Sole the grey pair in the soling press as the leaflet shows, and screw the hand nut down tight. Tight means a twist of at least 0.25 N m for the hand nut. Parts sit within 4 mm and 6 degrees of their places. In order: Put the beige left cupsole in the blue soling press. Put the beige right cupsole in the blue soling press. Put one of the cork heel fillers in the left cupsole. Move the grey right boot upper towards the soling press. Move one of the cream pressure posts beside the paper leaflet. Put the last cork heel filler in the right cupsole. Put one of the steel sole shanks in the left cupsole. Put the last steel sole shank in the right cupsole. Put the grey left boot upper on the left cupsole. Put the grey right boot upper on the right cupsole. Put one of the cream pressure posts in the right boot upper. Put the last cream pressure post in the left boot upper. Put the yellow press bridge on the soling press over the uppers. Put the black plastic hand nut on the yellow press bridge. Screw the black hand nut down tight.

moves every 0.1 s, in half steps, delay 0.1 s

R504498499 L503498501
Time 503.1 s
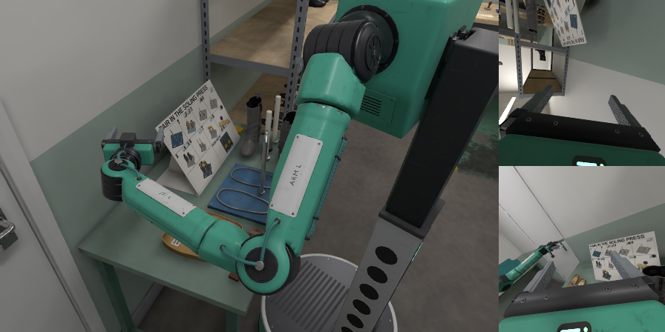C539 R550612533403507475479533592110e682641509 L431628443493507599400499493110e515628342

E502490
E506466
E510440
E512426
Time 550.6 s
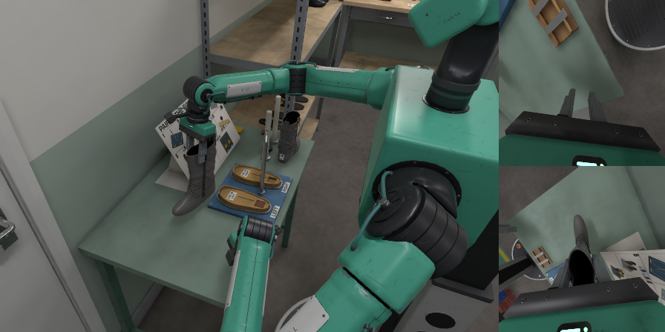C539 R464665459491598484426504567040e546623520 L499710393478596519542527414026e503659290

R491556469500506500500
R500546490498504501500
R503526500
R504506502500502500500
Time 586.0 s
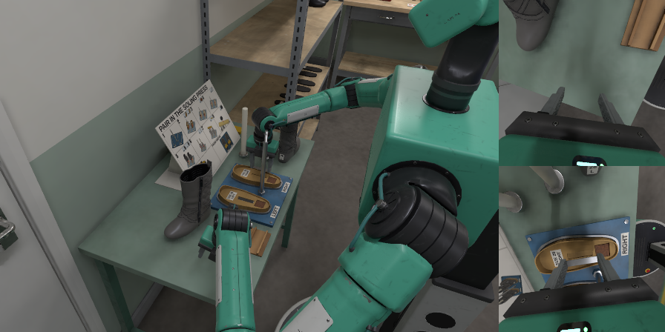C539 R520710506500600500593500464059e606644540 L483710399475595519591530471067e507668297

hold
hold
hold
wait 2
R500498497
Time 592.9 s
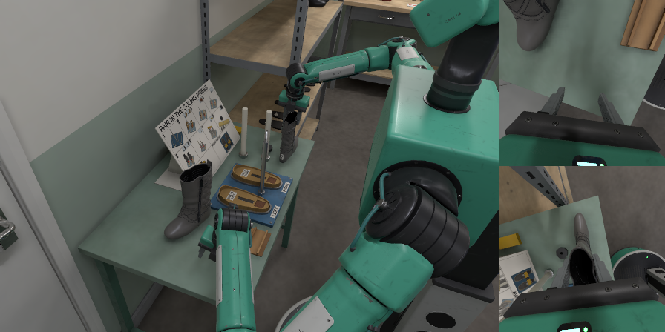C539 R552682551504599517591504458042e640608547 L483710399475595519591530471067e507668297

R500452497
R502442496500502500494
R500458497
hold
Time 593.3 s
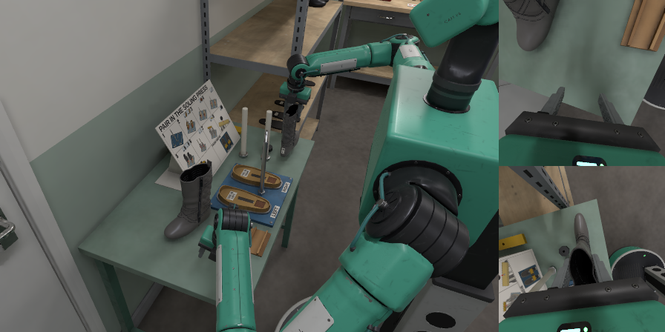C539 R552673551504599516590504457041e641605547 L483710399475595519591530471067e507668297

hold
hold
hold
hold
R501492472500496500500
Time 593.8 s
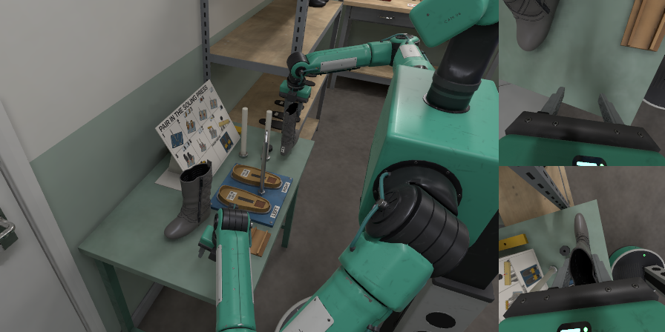C539 R551673551504599516590504457040e641605547 L483710399475595519591530471067e507668297

R499486443500492500500
R496482415501488502500
R494482399501486502500e478518504
R494482389500486500500e464528505
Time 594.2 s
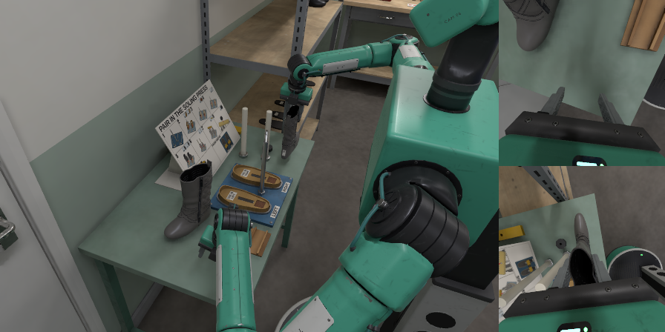C539 R551671541503598517592504462040e640606547 L483710399475595519591530471067e507668297

R490482387500488500500e452540506
R487484387498488501500
R484488386497486500500
R484490386500488500500
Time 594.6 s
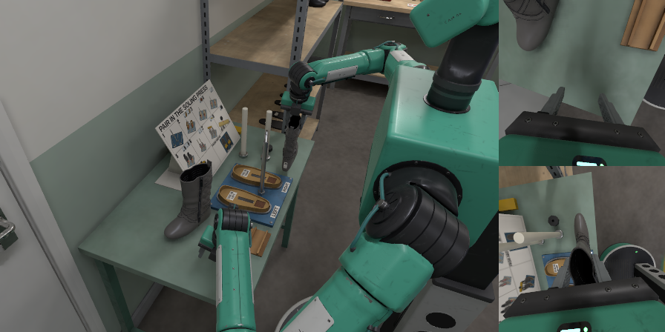C539 R549668517501598518596504471040e631614548 L483710399475595519591530471067e507668297

R481492386500488500500
R480492387498488501500e388558482
R480494387498488501500e378528482
R481494389500486500500e370504481
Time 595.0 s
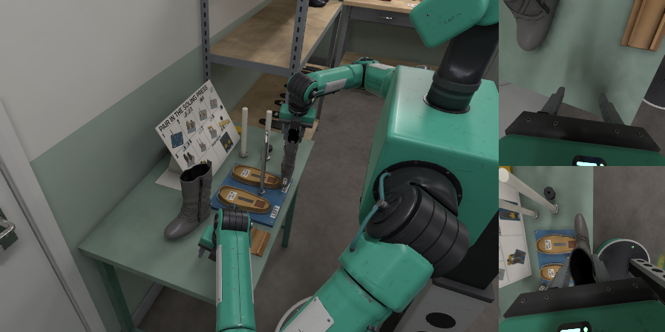C539 R544666492500599517598504480040e610628546 L483710399475595519591530471067e507668297

R480494387500484500500e362490474
R480494387498480501500e362480464
R478496391498476501500e365466457
R472496401499470498500e369444453
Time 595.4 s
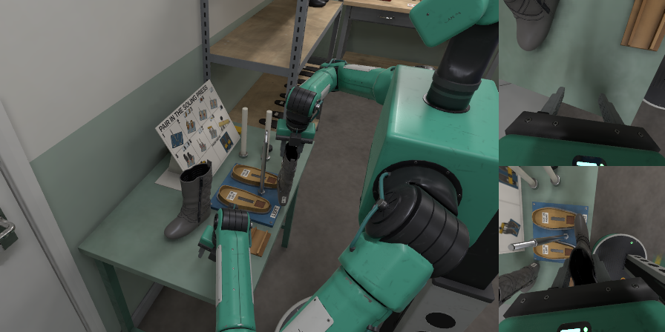C539 R539666468497598517600504493040e580627541 L483710399475595519591530471067e507668297

R465494414499464498500e390446451
R459494443500462500500e431470465
R455494474498462501500e470484483
R457496503498460501500e501486504
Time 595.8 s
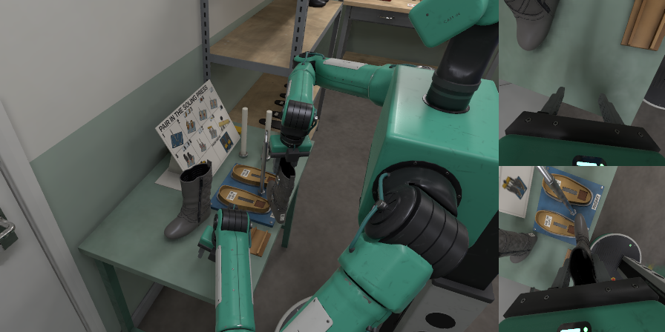C539 R532665450494598516598503518040e557618531 L483710399475595519591530471067e507668297

R460494520498460501500e518486514
R462494529500462500500e524480522
R464494532500462500500
R470494533500462500500
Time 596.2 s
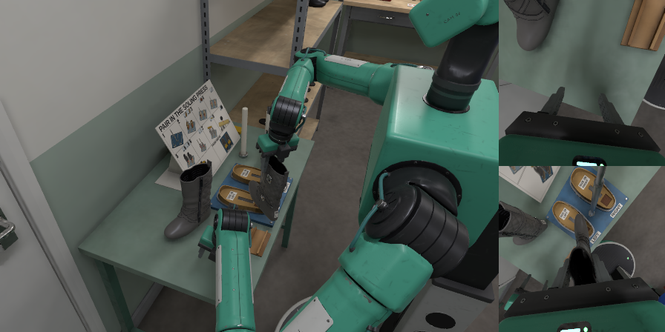C539 R522665453489599513589504546040e559614533 L483710399475595519591530471067e507668297

R477494533500462500500
R482494529500462500500
R485492526501462502500
R489494526501462502500
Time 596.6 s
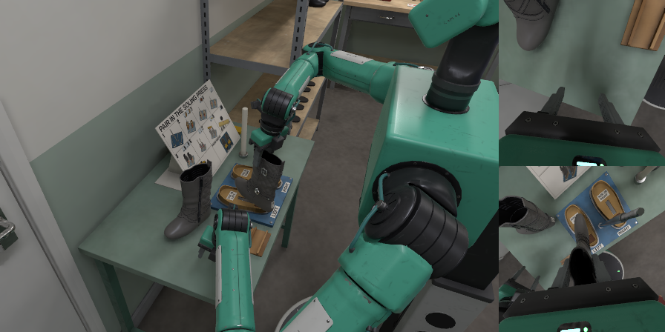C539 R516664460486599509571504570040e565611538 L483710399475595519591530471067e507668297

R489496526500462500500
R489502528500464500500e534508515
R489506531500466500500e534508515
R490514533500472500500
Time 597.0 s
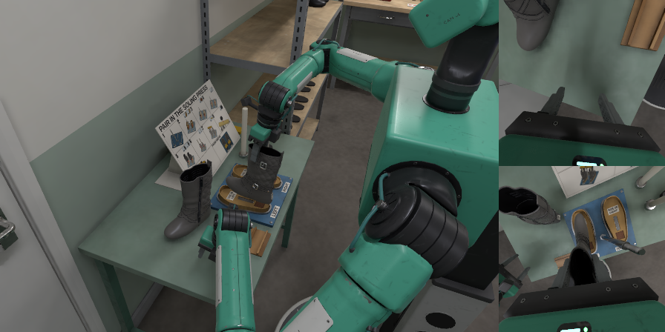C539 R513664466483598505549504587040e572611541 L483710399475595519591530471067e507668297

R491516527500480500500
R495510514500490500500
hold
hold
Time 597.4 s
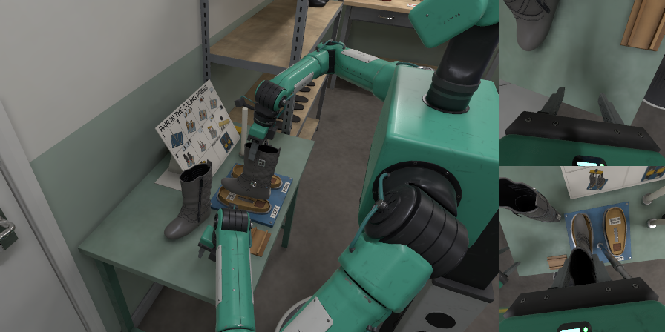C539 R511667472483599502534504594040e578612543 L483710399475595519591530471067e507668297

hold
R502508496500500503500
R502520493501502504500
R504526495500502503500
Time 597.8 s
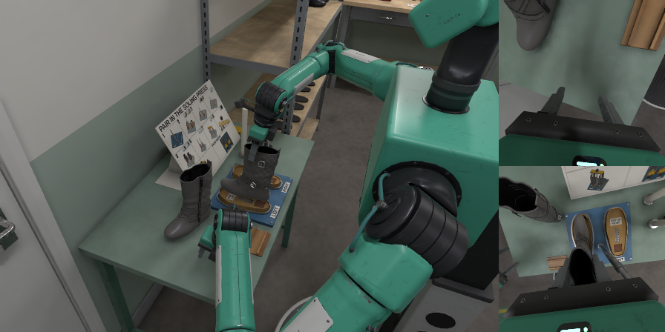C539 R511669472482598502534505594040e578612543 L483710399475595519591530471067e507668297

R502526496
R502520499
R502514499
hold
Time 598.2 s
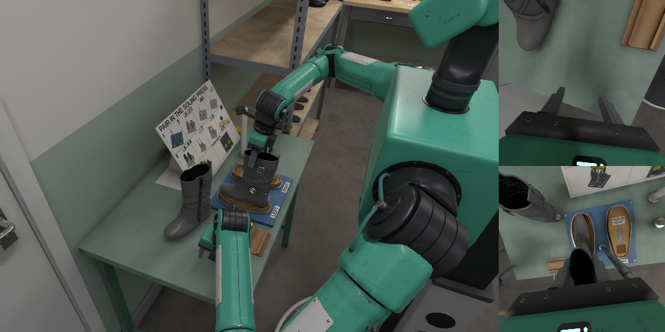C539 R511674471481598502535505593040e578615543 L483710399475595519591530471067e507668297

hold
hold
R502498499
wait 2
R503498500
hold
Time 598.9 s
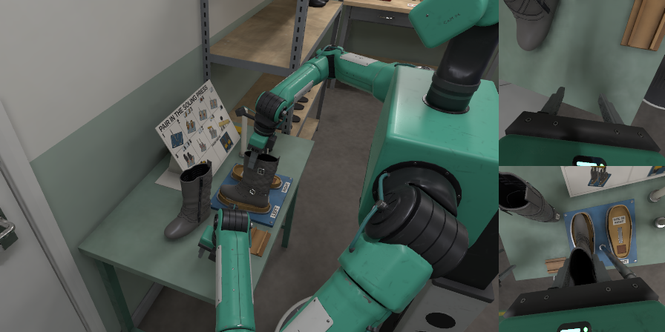C539 R511675471481598502535505593040e578616543 L483710399475595519591530471067e507668297

hold
hold
R502498499500500500534
hold
hold
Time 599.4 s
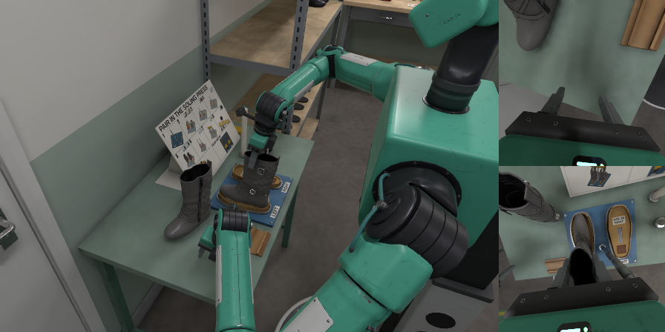C539 R511675471481598502535505594052e579616543 L483710399475595519591530471067e507668297

hold
R502490499
R502476499
R502456499
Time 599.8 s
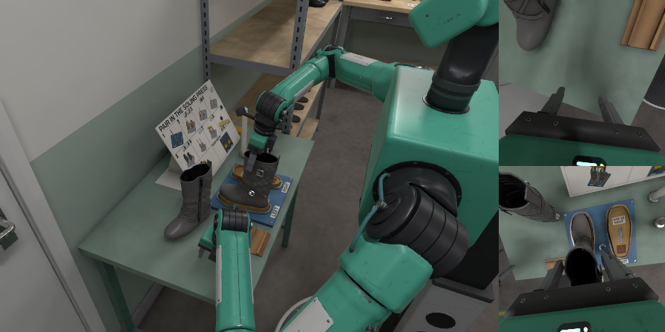C539 R511674471481598502535505594074e578616543 L483710399475595519591530471067e507668297

R502434499
R498426497500492500500e490460500
R488432491498480501500
R471442485498470501500
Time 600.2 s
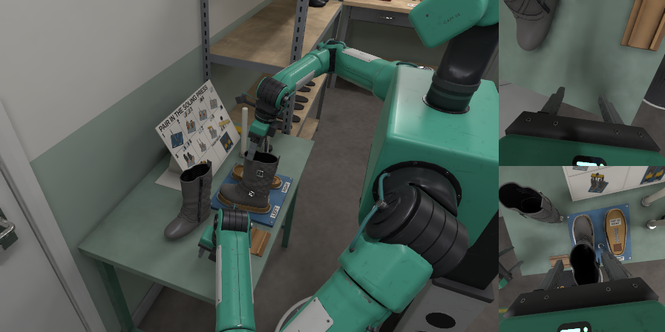C539 R511662471481598501533505594074e578609544 L483710399475595519591530471067e507668297

R453454478498466501500
R439464473498464504516
R434474470496464505500
R434482470496464505500
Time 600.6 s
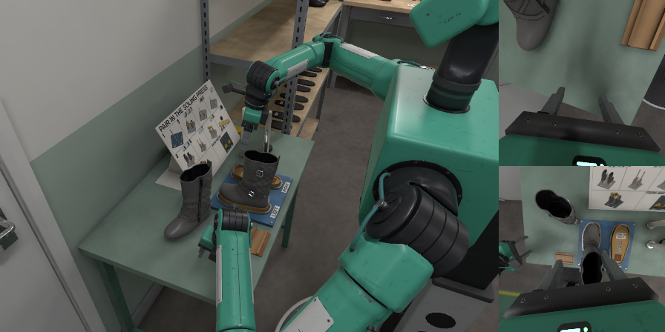C539 R501652467480598495509507599086e571605541 L483710399475595519591530471067e507668297

R433492468498464507500
R431502469498464507500
R433510471498466507500
R435518471499466508500
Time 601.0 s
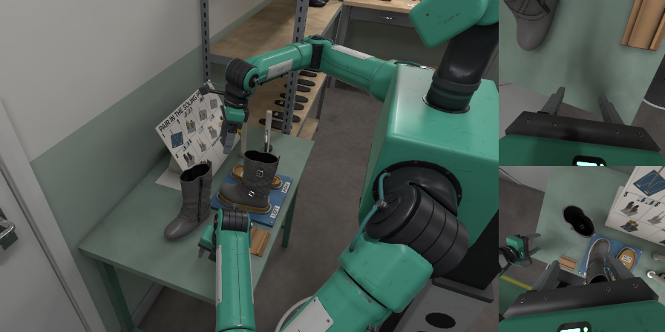C539 R486650461478597487481509598090e560606535 L483710399475595519591530471067e507668297

R438526472499464508500
R439532473499464508500
R442536476498466511500
R446542478498468511500
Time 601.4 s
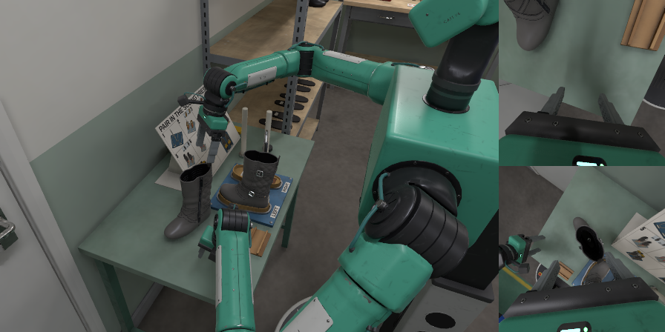C539 R471655455478595480455508589090e552610528 L483710399475595519591530471067e507668297

R454546482498468511500
R469544486497472510500
R487538492499480508500
R499526498499488506500
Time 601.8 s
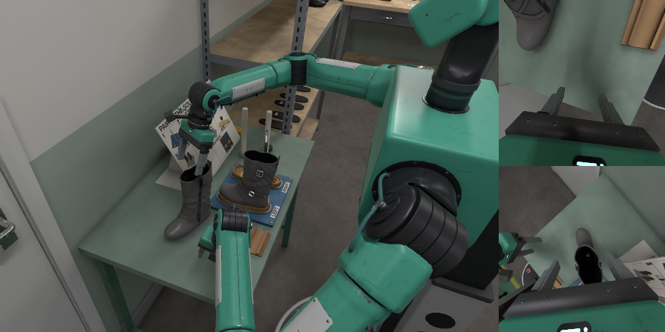C539 R461665451476593473435505576090e547616523 L483710399475595519591530471067e507668297

R503512500500494503500
hold
hold
hold
hold
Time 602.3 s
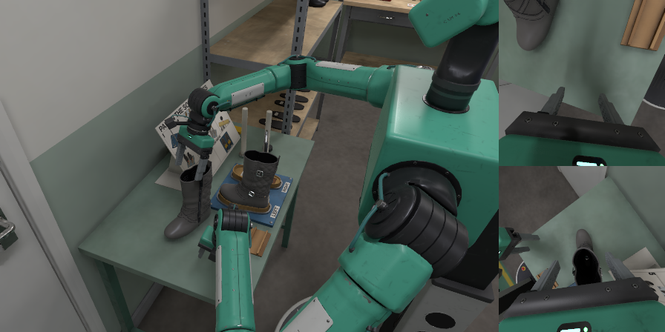C539 R460669451475593472431503572090e547618523 L483710399475595519591530471067e507668297

hold
R503496500
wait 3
R502512503
R502526506498498501500
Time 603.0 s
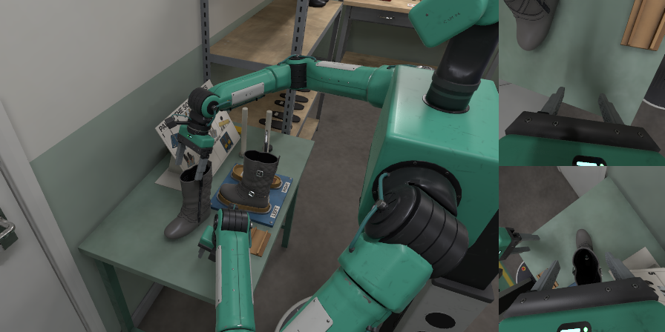C539 R460668451475593472431503572090e547618523 L483710399475595519591530471067e507668297

R502538506e506514501
R502542503
R503540500
R503536498
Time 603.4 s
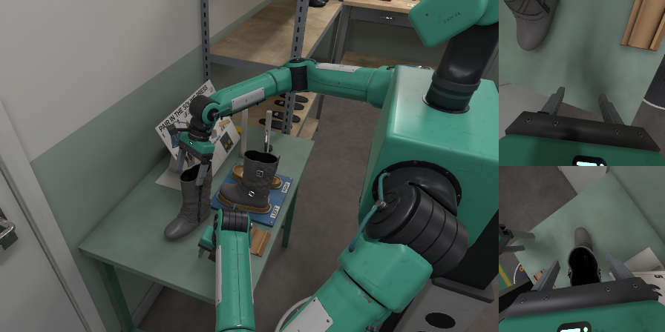C539 R460676452475592471430504571090e548621523 L483710399475595519591530471067e507668297

R502528499
R502520499
R503508500
hold
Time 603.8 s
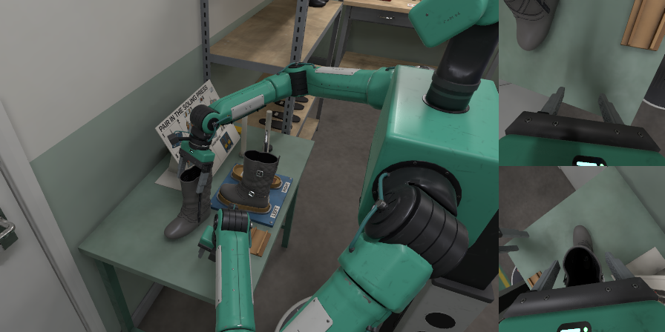C539 R460683452475592471430504571090e549624522 L483710399475595519591530471067e507668297

hold
R502498499500498500460
R502498499500498500460
R503498500500500500460
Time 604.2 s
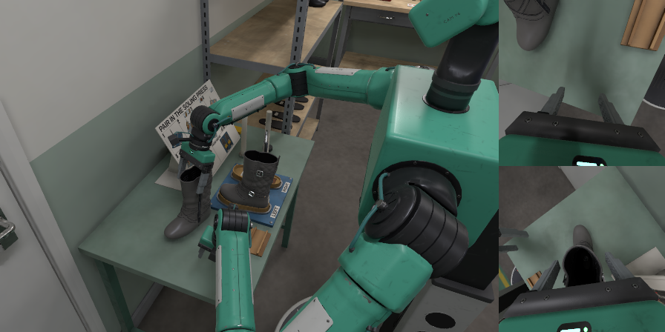C539 R460683452475592471430504571080e549624522 L483710399475595519591530471067e507668297

R501498502500502500472
hold
hold
hold
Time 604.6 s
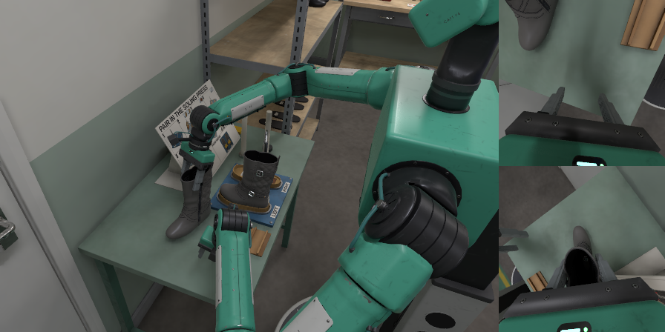C539 R460683452476592471430504571052e549624522 L483710399475595519591530471067e507668297

hold
R502496499
R502488499
R503474500
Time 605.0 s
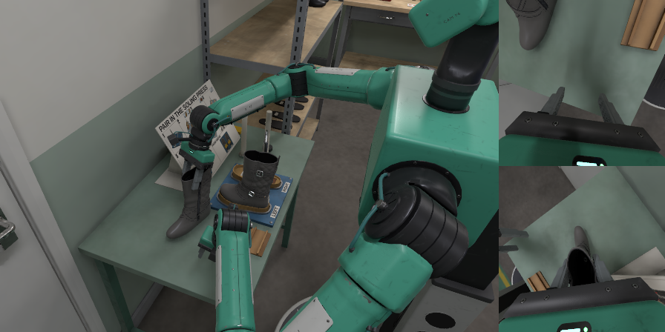C539 R460683452476593471430504571042e549624522 L483710399475595519591530471067e507668297

R503452500
R502442499
R502460499
R503484500
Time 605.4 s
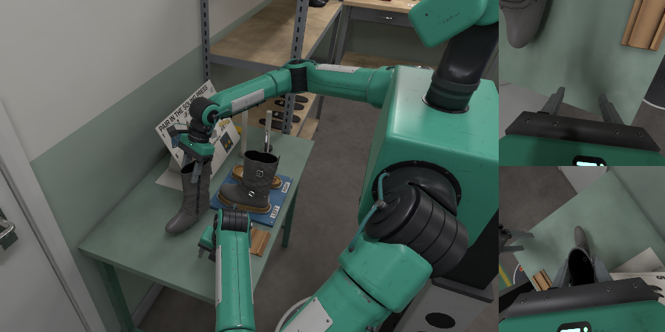C539 R460675452475592471430504571041e548620523 L483710399475595519591530471067e507668297

hold
hold
R505476506500502500500
R510452517500508500500
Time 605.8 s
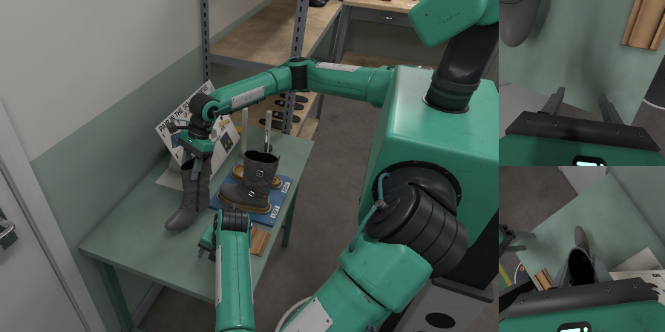C539 R460673452475592471430504571041e548620523 L483710399475595519591530471067e507668297

R522438539500518500500
R532434559500528500500
R540434573500534500500
R542436579500536500500
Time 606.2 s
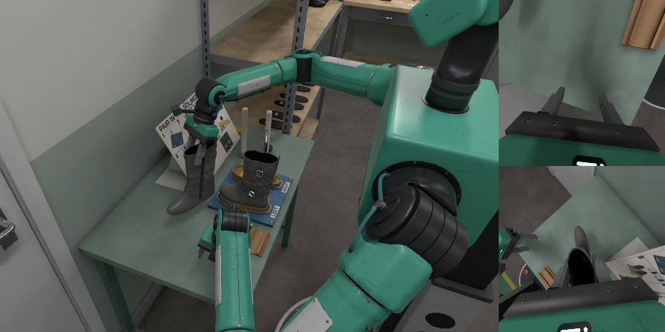C539 R464662460472593474440504580041e554614530 L483710399475595519591530471067e507668297

R546446581500536500500
R552454581500536500500
R557466582502536499500e573478540
R563480583502538499500e579478538
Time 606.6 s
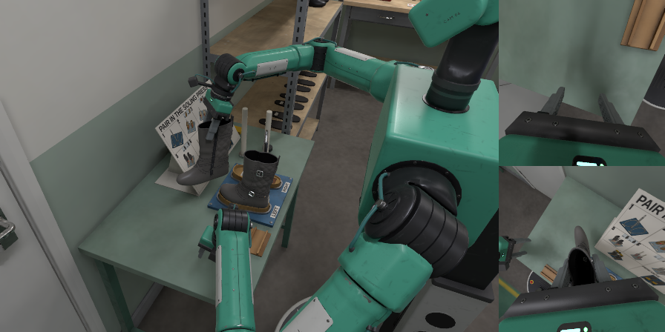C539 R474650477466592483464504593041e569608540 L483710399475595519591530471067e507668297

R570496580500538500500
R576510573500536500500
R580524565502536499500
R582532556502536499500
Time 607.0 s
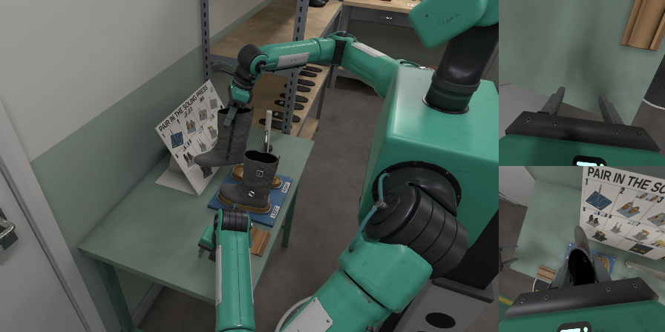C539 R489649495463593493491504600041e588606547 L483710399475595519591530471067e507668297

R587540542500536500500
R590542530500536500500
R591544514500534500500
R582542503500532497500
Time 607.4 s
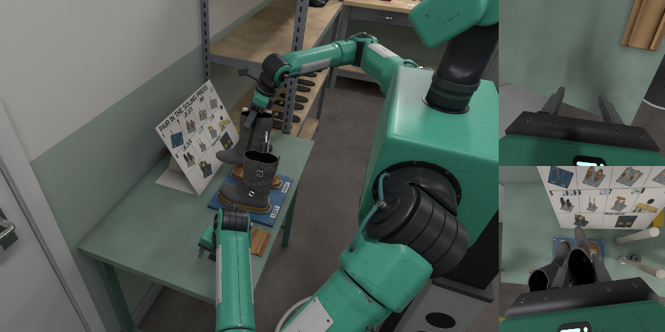C539 R508658505462593504519504598041e608607551 L483710399475595519591530471067e507668297

R559540498500526497500
R535536496500520500500
R515520496500510500500
R506504498
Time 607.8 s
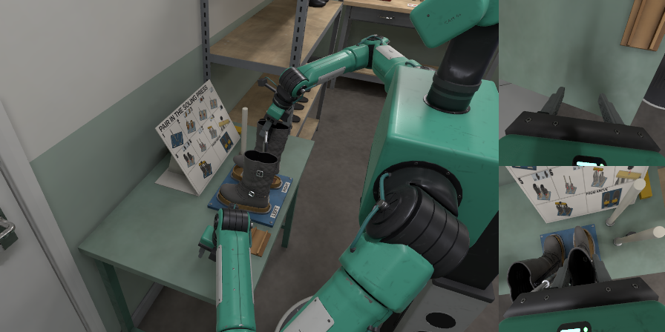C539 R521667506464593511538503592041e617609551 L483710399475595519591530471067e507668297

hold
hold
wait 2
R499498496
hold
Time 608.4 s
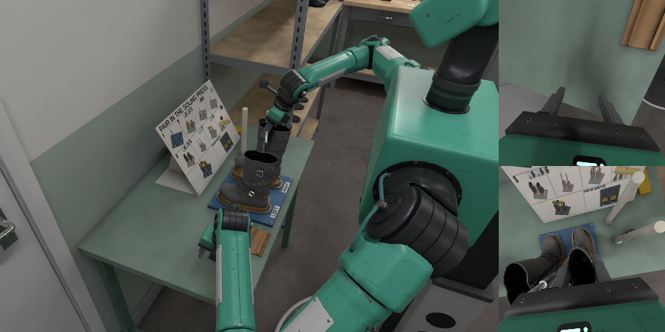C539 R522668506465593512539503592041e617609551 L483710399475595519591530471067e507668297

hold
hold
R503508500500502500500e498496501
R502520503497502500500
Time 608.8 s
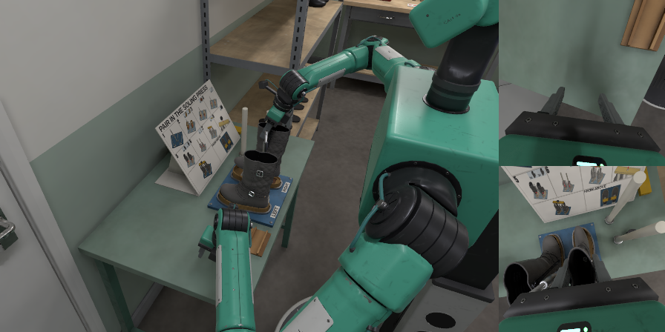C539 R521668505465593512539503592041e617609551 L483710399475595519591530471067e507668297

R502526503
R503526500
R502520499
R502512496
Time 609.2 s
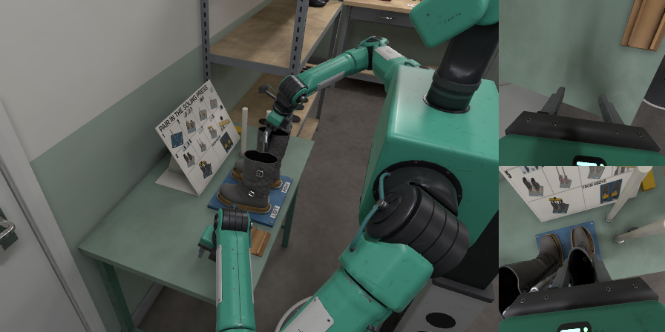C539 R521674506465593511540504591041e617610550 L483710399475595519591530471067e507668297

R502504496
hold
hold
R500500497500500500533
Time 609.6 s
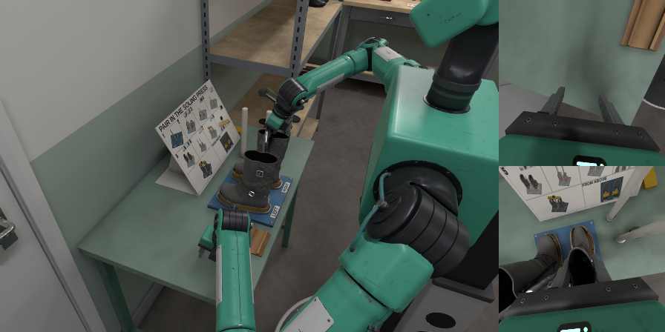C539 R521676506465593511540504592041e617610550 L483710399475595519591530471067e507668297

hold
hold
hold
R502496499
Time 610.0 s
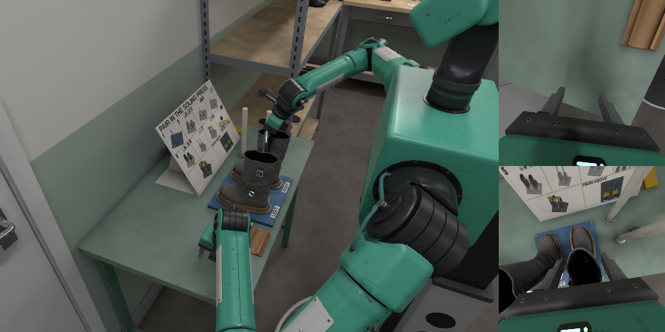C539 R521676506465593511540504592074e617610550 L483710399475595519591530471067e507668297

R502484499
R502466499
R502442499
R501426502
